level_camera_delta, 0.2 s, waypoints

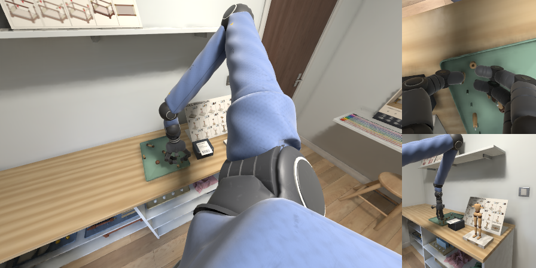R -140 674 537, 1 100 1, -99 2 -14, 18, tips 0 -21 158, 15 20 160, -15 20 160. Base. Head -56 40. Camera 725, 0 64 76, 100 0 0

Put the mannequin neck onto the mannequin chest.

R492516496500502502501i500500500m500500500 E501500
